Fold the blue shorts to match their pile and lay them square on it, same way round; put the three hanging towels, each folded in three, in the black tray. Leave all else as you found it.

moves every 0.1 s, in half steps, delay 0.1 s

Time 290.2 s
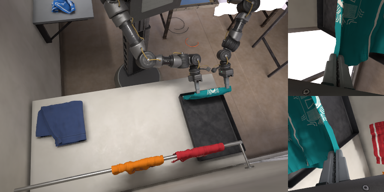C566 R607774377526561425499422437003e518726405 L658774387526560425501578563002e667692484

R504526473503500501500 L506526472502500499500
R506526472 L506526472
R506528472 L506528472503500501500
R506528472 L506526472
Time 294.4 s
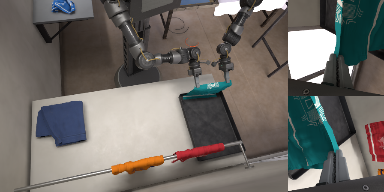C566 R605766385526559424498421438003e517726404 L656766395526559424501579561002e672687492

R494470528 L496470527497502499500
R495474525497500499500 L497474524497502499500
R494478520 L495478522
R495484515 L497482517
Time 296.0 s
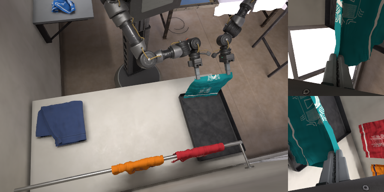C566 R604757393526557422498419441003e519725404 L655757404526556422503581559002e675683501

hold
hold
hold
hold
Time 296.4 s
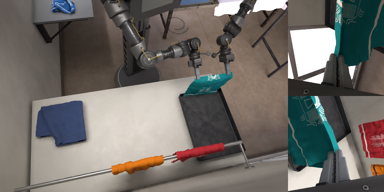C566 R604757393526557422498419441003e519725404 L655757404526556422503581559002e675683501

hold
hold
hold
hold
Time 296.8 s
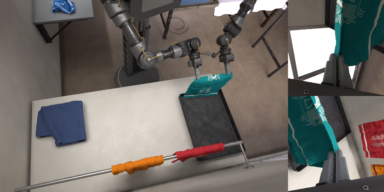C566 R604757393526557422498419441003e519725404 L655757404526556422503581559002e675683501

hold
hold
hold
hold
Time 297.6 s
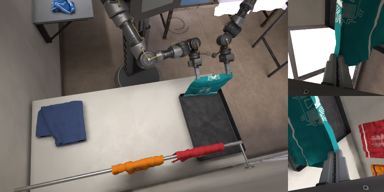C566 R604757393526557422498419441003e519725404 L655757404526556422503581559002e675683501

hold
hold
hold
R497488502496500498500 L499488503497500499500
R497474507493502497500 L499474506492500498500
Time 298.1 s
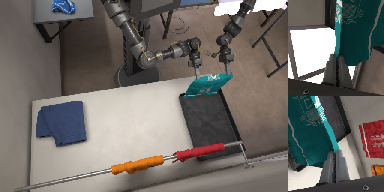C566 R604757393526557422498419441003e519725404 L655757404526556422503581559002e675683501

R497464509489502498500 L498464511489502498500
R498462511489502498500 L497462514488502496500
R497468514489502498500 L496466512486502497500
R497476514489504498500 L496476512489502498500
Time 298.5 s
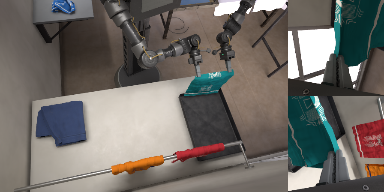C566 R603751395526551418496416447003e521722403 L654751405526551418505584554002e677682506

R495488515489504498500 L497488517490502499500
R495494518490502499500 L496496519492502498500
R495500525492502498500 L495502522491502497500
R493502526493502497500 L497502524492502498500
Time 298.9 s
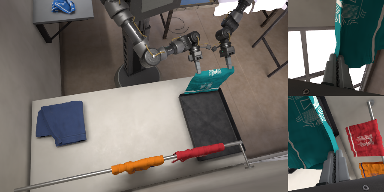C566 R603747398525544414494412453003e524718403 L653747409525545414506588548002e677685511

R494502520494502499500 L495502522494502499500
R497504514 L498502516496500498500
R497506507 L499506506
R498510501 L498510501500500500500e497516507
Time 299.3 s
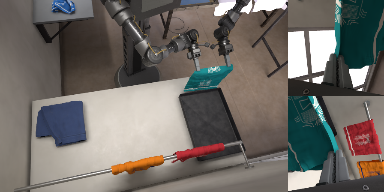C566 R602748403525540412492410457003e526718405 L653748413525541412508590544002e677689515

R498514497503500501500 L501514497
R501518497 L501518497503500501500
R499520496503500501500 L499520496503498501500
R499522496504500502500 L502522496506498501500
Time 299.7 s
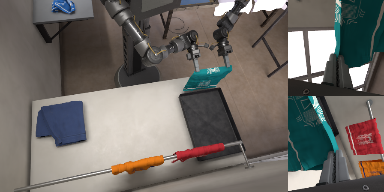C566 R602751403525541412493411456003e526719405 L653751413525541412508589544002e677691516

R499522496506498501500 L501522494
R499520496506498501500 L501518494504500499500
R499518491504500499500 L500518493506498501500
R501516487506500501500 L502516489506498501500
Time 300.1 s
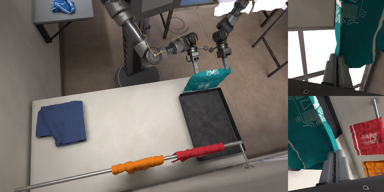C566 R602755402525545414494412453003e524721406 L653756412525544414507588547002e676693513

R502516482506500501500 L503514483506498501500
R503516476506498501500 L505514478506500501500
R503514472506498501500 L506514472507500500500
R505512471508498502500 L506514470508498502500
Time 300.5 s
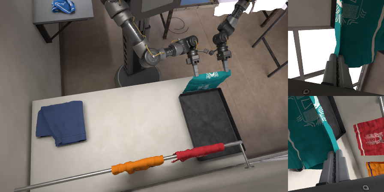C566 R603759398525548416495414449003e523722405 L654759409526548416505586550002e676692510

R505514468508500502500 L507512467508498502500e495488463
R506514465506500501500 L507514467507498500500e492490459
R506514465506498501500 L506514465507498500500
R506516465506498501500 L508516466507498500500
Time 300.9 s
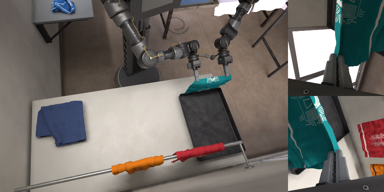C566 R604762391525553419496417445003e520723404 L655762402526552419504583555002e674691502

R506518465506498501500 L507516467506498501500
R505518468506500501500 L505518468506500501500
R503520469504500499500 L506520470506500501500
R506522470504500499500 L506522470
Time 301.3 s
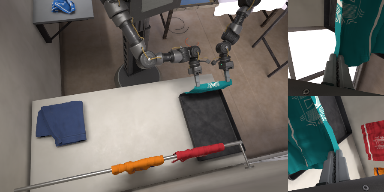C566 R606766384526556421498419441003e518724403 L656765394526556421503581559002e672691495

R505524468 L507526471503498501500
R506526470503498501500 L506528470504498499500
R505528468503498501500 L506530470504498499500
R505530468506500501500 L506530470503498501500e480510463
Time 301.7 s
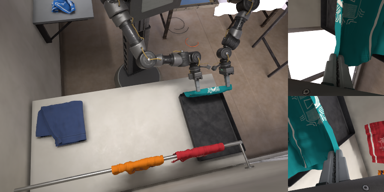C566 R607771378526558423498420439003e518725404 L658771388526558423502579561002e669694489

R505530471 L505530471503500501500e481512467
R505530471 L506528470503500501500
R506528472 L507528474
R506524472 L507526474
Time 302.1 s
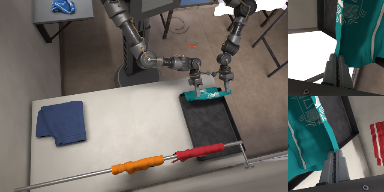C566 R608777371526560424499422438003e519725405 L659777381526560424501578562002e665697482

R506524472502500499500 L506524472
R506524472 L506524472
R504524473 L506522472
R504522473 L506522472
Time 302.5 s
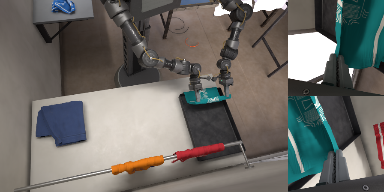C566 R609783365526561425498422437003e522725406 L660783375526560424501578563002e660702477

R506520472 L507522474
R506520472 L507520474
R505518475 L505518478
R503516479 L504518481
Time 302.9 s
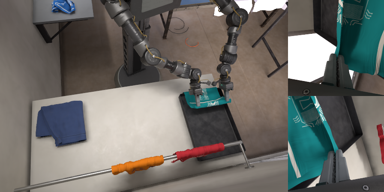C566 R611788359526561425498422437003e525724409 L662788369526560424501578563002e655706471

R502512484 L503512483
R502508489 L504508488
R500504493 L501504494
hold
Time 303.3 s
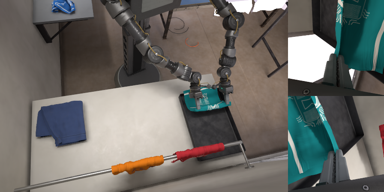C566 R611791355526561425498422437003e529724413 L662791366526560424501578563002e650709468

hold
hold
hold
hold
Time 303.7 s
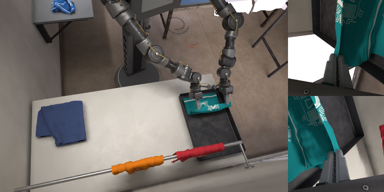C566 R611791355526561425498422437003e529724413 L662791366526560424501578563002e650709468

hold
hold
hold
L500500500
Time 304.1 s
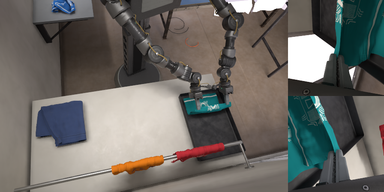C566 R611791355526561425498422437003e529724413 L662791366526560424501578563002e650709468

hold
hold
hold
hold
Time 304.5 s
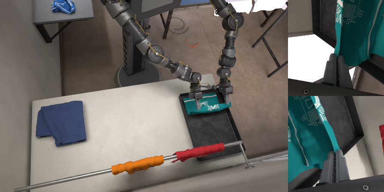C566 R611791355526561425498422437003e529724413 L662791366526560424501578563002e650709468

hold
R498502504501500502500 L499502506503500501500
R497504509 L499504510
R495506515503500501500 L499506513503498501500
R497506517 L497508517504498499500
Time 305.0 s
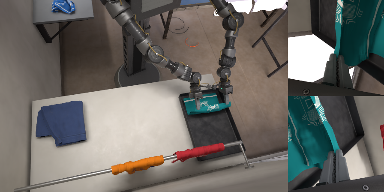C566 R611791356526561425499423437003e529724413 L662791366526561425501577563002e651709468

R495508518503498501500 L498508518
R496510519506498501500 L498508518504500499500
R495510518506500501500 L496510519e507494503
R495510518504500502500 L496508519506498501500e507494503
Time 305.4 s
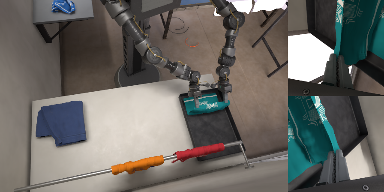C566 R611793360526563427500424435003e527725412 L661793370526563427501576565002e652709470

R495510518504500502500 L498510518e506498506
R496510519506500501500 L498512518506500501500
R496512519506500501500 L496514519506500501500
R496516519506498501500 L496514519507498500500
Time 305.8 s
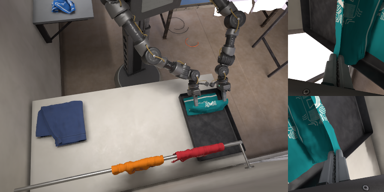C566 R610795364526566429501427432003e525727412 L661795374526565429500574568002e653708471

R494516520507498500500 L496514519507498500500
R494516520507500500500 L496516519508498502500
R495514518506500501500 L496516519507498503500
R495514518507498503500 L496516519506498501500
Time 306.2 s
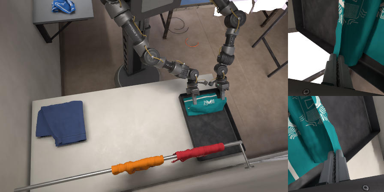C566 R609798368526569433501430429003e524729413 L660798378526569433498570571002e654709472

R497514517507498503500 L498514518506500501500
R495512515506500501500 L498510516506500501500
R496508512504500499500 L498508511504500499500
R497506507 L498506508504498499500
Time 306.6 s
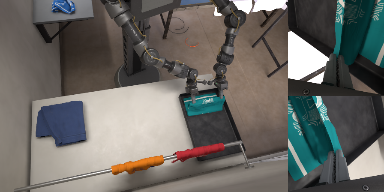C566 R608801371526572436503433426003e523730414 L659801382526572435497567574002e655709473

R498504504
L500500500
hold
hold
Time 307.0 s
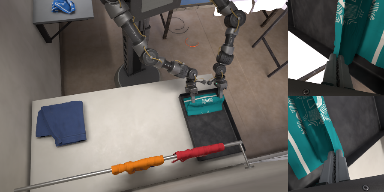C566 R608802372526573437503434425003e523731414 L659802383526573437497566575002e654709473

hold
hold
R500500500501500502500 L501500502
R498504504503500501500 L501504504
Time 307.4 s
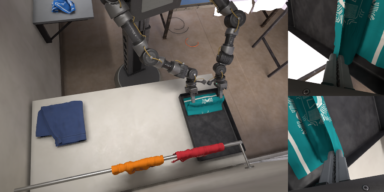C566 R608802372526573437503434425003e523731414 L659802383526573437497566575002e654709473

R497508509503500501500 L499510510503500501500
R495514515506500501500 L497514514506500501500
R497516517506500501500 L497516517506498501500
R495518518506498501500 L498518518507498500500
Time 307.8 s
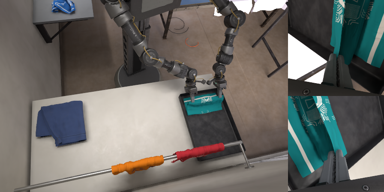C566 R608804375525575439504436423003e523732415 L658804385526575439496564577002e654710474

R495520518506498501500 L498520518507498500500
R497520517507498503500 L497520517508498502500
R497520517507500503500e506498508 L497520517508498502500
R497518517508500502500 L497518517507500500500
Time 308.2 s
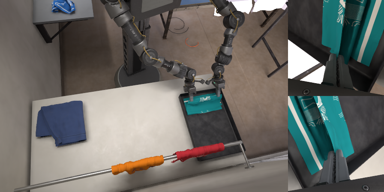C566 R607809378525578443506440421003e523733416 L658809388526578443494560580002e654711474

R495518515508500502500 L497520517507500500500
R495520515508498502500 L497520514508498502500
R494520513508498502500 L496518512508498502500
R496518512508498502500 L497518514508498502500
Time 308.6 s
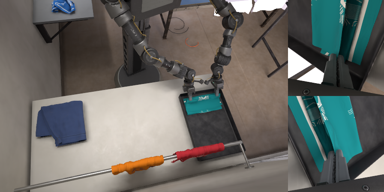C566 R606813381525581447507444417003e524734418 L657813392525581447493556583002e653713474

R496516512508498502500 L499516513508498502500
R497514509 L499514510
R497510507506500501500 L500510507504498499500
L499506506
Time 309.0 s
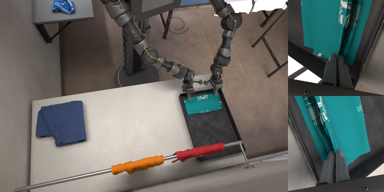C566 R606816384525584452508448415003e524734419 L657816394525584451492552585002e651714473

hold
R498500501
hold
R500500500500500500507 L502500499501500502510
R501498497 L501498497501500502507
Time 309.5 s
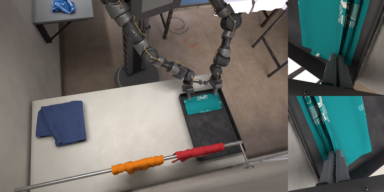C566 R606816384525585453508450414003e524734420 L657817394525584452492551586002e651715473

R499496496500500500515 L501496494500500500515
R500496493 L500496493
R500496493500500500508 L500496493500500500517
R501496494 L498496494
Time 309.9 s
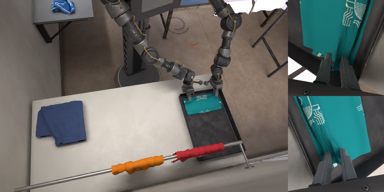C566 R606816383525585453508450414024e524734419 L657816393525584452491551586024e651714472

R501496494 L498496494
hold
R500496500 L499498498
R498492504 L498494504e503490498
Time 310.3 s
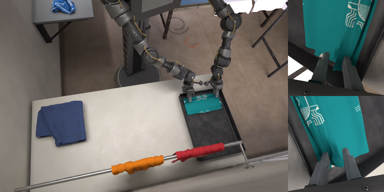C566 R606815382525585453508450414026e525733419 L657815392525584452491551586026e650714471

R496488505 L497486507
R494484509 L497482509
R492480510 L492478510
R493476512 L493476512
